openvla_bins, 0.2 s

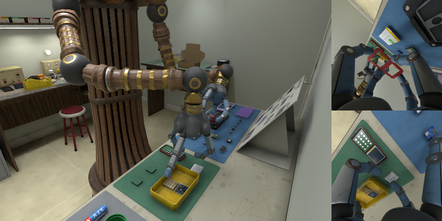R 89 162 712, -1 91 42, 83 24 -51, 40, tips 0 -31 162, 142 0 161, 0 28 161, -146 0 158. L 181 26 886, -45 80 -39, 37 57 73, 41, tips 0 29 178, 62 0 178, 0 -31 178, -61 0 178. Camera 484, 1 -91 -41

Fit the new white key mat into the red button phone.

143 135 113 125 119 126 54 128 125 130 130 128 126 128 133 131 125 128 125 129 128 128 128 128 129 34 128 128 128 128 128 128 128 128 128 128 128 128
